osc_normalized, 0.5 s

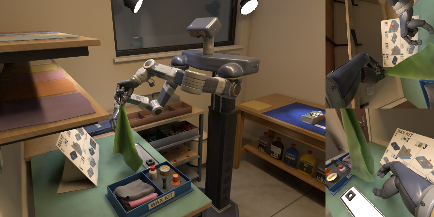R 526 -159 996, -19 55 -82, 95 31 -1, 41, tips 15 19 125, 23 75 125, 7 75 125, -10 40 66, -21 40 59. L 566 -47 1202, 59 39 -71, -55 84 0, 0, tips 14 -38 125, 24 -49 125, 4 -47 126, -10 -43 56, -22 -42 51. Base. Camera 955 988 1576, -49 -80 -35, -85 53 -3

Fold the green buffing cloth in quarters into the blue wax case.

[-0.003, -0.145, 0.004, 0.158, 0.044, -0.080, 0.15, 0.000, 0.000, 0.000, 0.000, 0.000, 0.000, 0.000, 0.000, 0.000, 0.000, 0.000, 0.000, 0.000, 0.000, 0.000, 0.000, 0.000, 0.000, 0.000, 0.000, 0.000, 1.00, 0.000, 0.000, 0.000, 0.000, 0.000, 0.000, 0.000, 0.000, 0.000, 0.000, 0.000, 0.000, 0.000, 0.000, 0.000, 0.000, 0.000, 0.000]
